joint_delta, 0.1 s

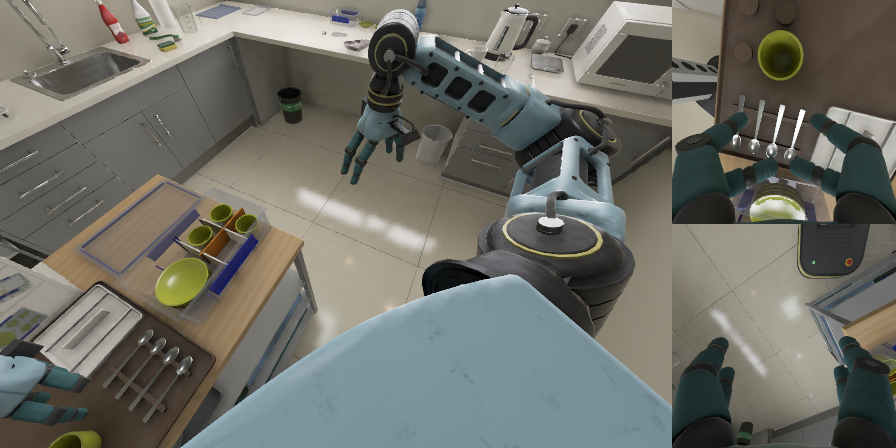R joints 62 75 -45 118 -88 109 130, 399 -331 231, 0 0 -100, 0 100 0, 112, tips 19 -66 131, 19 66 131, -19 66 131, -19 -66 131. L joints 63 87 -71 127 -93 92 83, 335 344 119, -13 4 -99, 73 68 -7, 65, tips 18 35 131, 19 -46 131, -19 -13 105, -19 14 106. Torso joints 711. Base. Camera 112 -39 579, 46 -31 -83, -55 -83 0

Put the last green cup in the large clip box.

R500500500500499500500500r500500500 L476574485512500476602501t500500500i500500500m500500501r500500500 B500500500
